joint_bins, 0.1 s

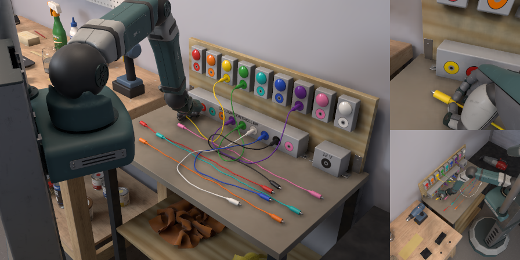R joints -45 76 85 -29 45, 492 483 856, -9 51 -85, 98 18 0, 0, tips 18 35 106, 19 54 107, 7 44 74. Torso joints 824. Base. Camera -62 -852 1656, 35 79 -51, 91 -41 -1

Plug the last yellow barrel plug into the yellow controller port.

128 128 128 128 128 1 128 130 127 128 126 127 128 128 128 128 128 128 128
